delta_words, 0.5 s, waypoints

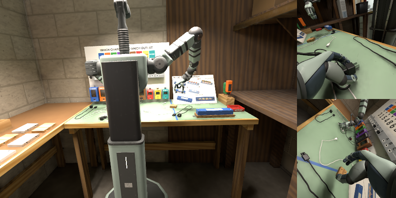R 245 273 1229, 0 100 0, -89 0 46, 38, tips 13 14 104, 20 65 105, 5 65 105, -8 34 55. L -283 427 1259, -13 80 -58, -98 0 21, 38, tips 13 -14 104, 20 -64 106, 5 -65 105, -8 -34 55. Base. Camera 447, -1 25 97, 100 5 0

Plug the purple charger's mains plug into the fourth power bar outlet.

R right 0 open 1t500501500i500500500m500500500r500500499 L right 0 close 30t500489500i500512500m500512500r500500500 B500500500
